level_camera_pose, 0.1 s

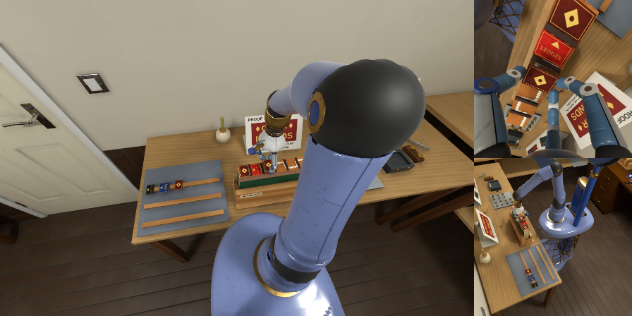R 116 569 410, 0 100 -1, -14 1 99, 40, tips 0 -55 147, 12 7 147, -11 8 147. Base. Head -10 54. Camera 1596, 0 81 59, 100 0 0
R529642353500600499486501599040t500500500i500500500m500500500 B500500500 E500500

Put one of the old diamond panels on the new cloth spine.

R529644352500600500486500599025t500504500i500497499m500498499
